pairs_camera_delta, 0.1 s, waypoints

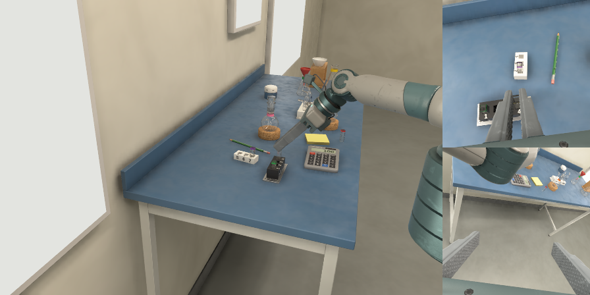R 681 7 640, -37 28 89, 64 -61 46, 128. L 173 -7 1090, -61 60 52, 35 -38 85, 12. Base. Camera 517, 1 -91 -41

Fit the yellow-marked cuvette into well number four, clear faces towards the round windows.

R: position x=-1 y=+0 z=+0 | L: position x=+0 y=+8 z=+4 rotation rx=+0.7 ry=-0.1 rz=+0.3 grip=-4 | base forward=+0 left=+0 turn_left=+0.0
